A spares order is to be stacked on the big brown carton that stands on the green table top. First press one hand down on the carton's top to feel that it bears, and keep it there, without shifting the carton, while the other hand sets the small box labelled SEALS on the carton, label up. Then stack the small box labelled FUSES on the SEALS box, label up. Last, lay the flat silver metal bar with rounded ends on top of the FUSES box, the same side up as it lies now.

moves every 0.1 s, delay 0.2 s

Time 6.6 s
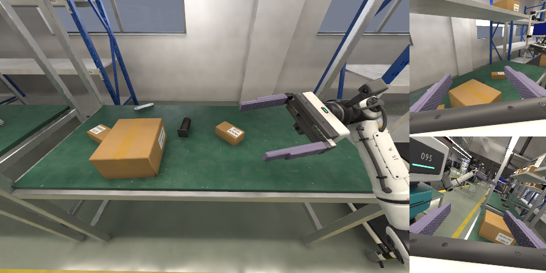C542 R526546310402507482480475595128e608584262 L394535307568507573573490433128e380585217

hold
R500502500 L500502500
R500508500e500508500 L500508500e500508500
R500515500e500516501 L500515500e499515500
R500521500e500521500 L500521500e500521500
R500525500e500522498 L500525500e502523500
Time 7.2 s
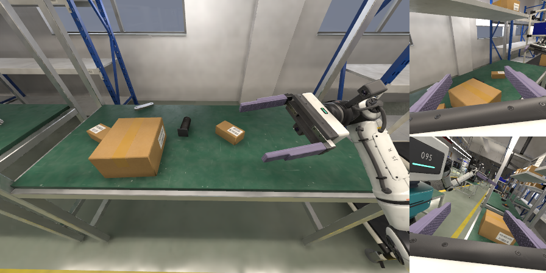C542 R526546310402507482480475595128e608584262 L394535307568507573573489433128e380585217

R500524500e500522498 L500524500e502523499
R500522500e500521499 L500522500e501521500
R500521500e500520500 L500520500e500520500
R500520500e500520501 L500519500e499519500
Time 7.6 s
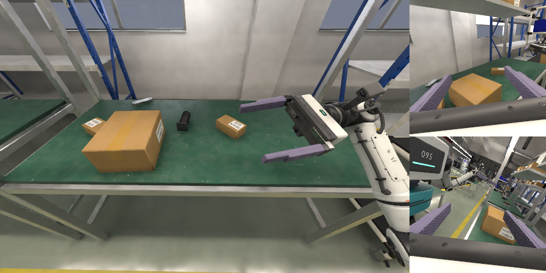C542 R526547310402507482481475595128e608584262 L394536307568507573573489433128e381586217

R500519500e500520501 L500520500e499520500
R500520500e500521500 L500521500e500521500
R500521500e500521500 L500521500e500521500
R500520500e500520501 L500519500e499520501
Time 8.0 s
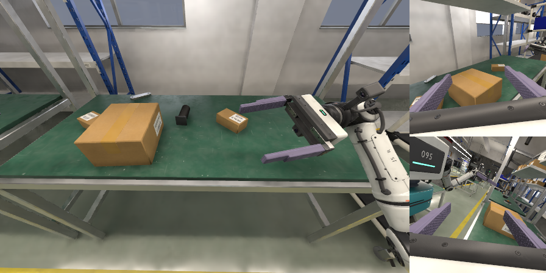C542 R526547310402507482481475595128e608584262 L394536307568507573573489433128e381586216

R500515500e500518503 L500515500e497517502
R500507500e500511503 L500508500e497510501
hold
R500500500 L500500500
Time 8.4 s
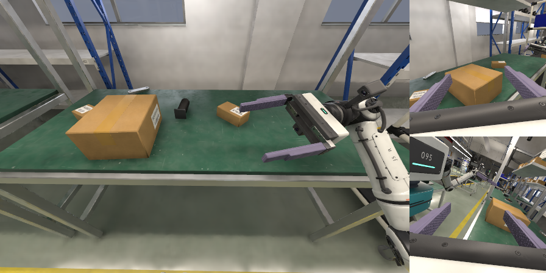C542 R526546310402507482480475595128e608584262 L394534307568507573573490433128e380585217

hold
hold
R500501501500500500490
R500502507499503498500
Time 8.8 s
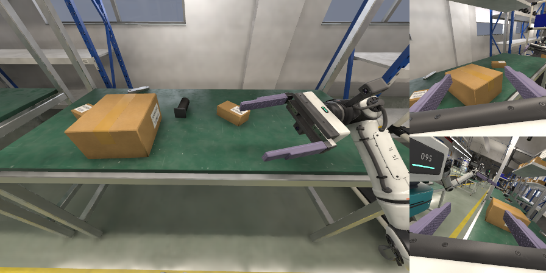C542 R526546310402507482480475595128e608584263 L394535307568507573573490433128e380585217

R501504514497506495500
R501506522495509492500
R501507529494512491500
R502508531494513490500
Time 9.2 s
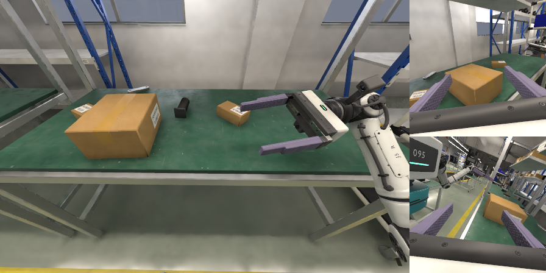C542 R526547316401513489487480597118e609581264 L394535307568507573573490433128e380585217

R503509531494514489500
R503508531493514490500
R503508531493514490500
R503508531494513489500
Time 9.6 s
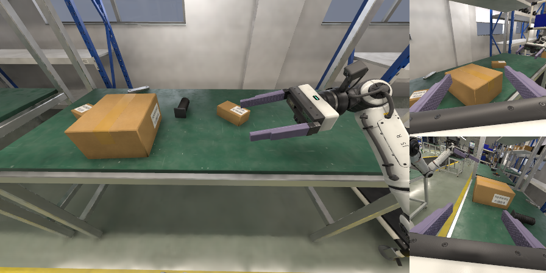C542 R527551332405530509507492599118e612574267 L394535307568507573573489433128e380585217

R503508530494513490500
R504508531494514490500
R504508530494514489500
R504508530494513489500
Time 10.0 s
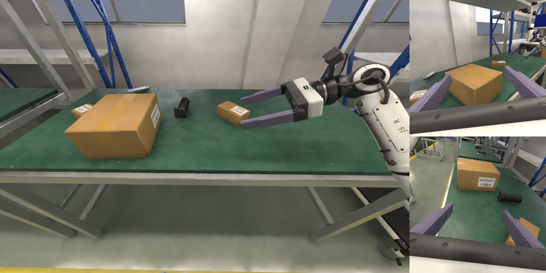C542 R528554344413544522524499597118e612567272 L394535307568507573573490433128e380585217

R504508530494513490500
R505508530494514490500
R505508529494514489500
R505508529494514489500
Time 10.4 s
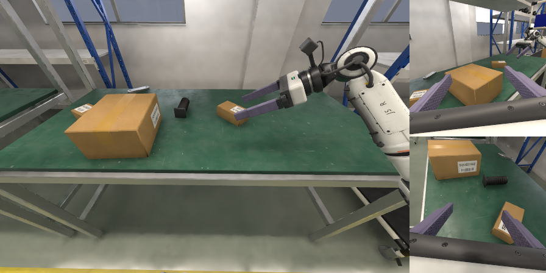C542 R530558357427560533543503590118e609559280 L394535307568507573573490433128e380585217

R505508529494513490500
R505508528494513490500
R505507527494513490500
R505506525494512490500
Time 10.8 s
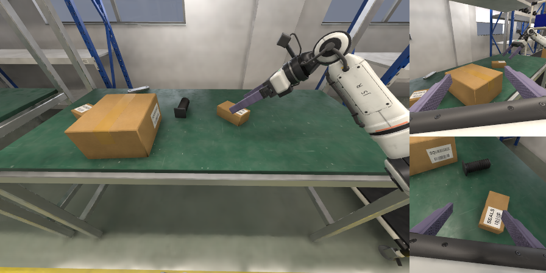C542 R532562370445574539561503579118e601551288 L394535307568507573574490433128e380585217

R504505521495510492500
R503504515497508494500
R502503509499505496500
R501501505500502498500
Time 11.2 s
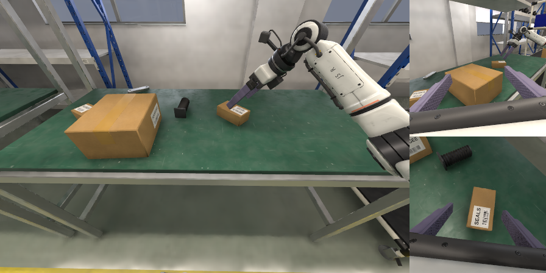C542 R534564379461583540572501569118e592543294 L394535307568507573574489433128e380585217

hold
hold
hold
R497510503
R495521506
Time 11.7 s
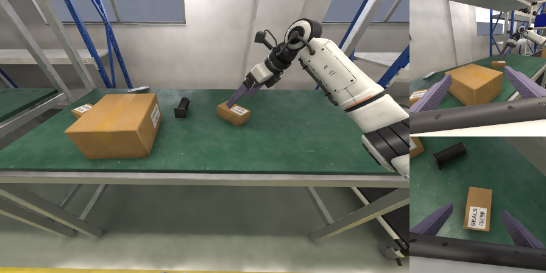C542 R534564380463584540574500568118e591543295 L394535307568507573573489433128e380585217

R493529508
R492531509
R493528508
R496523507
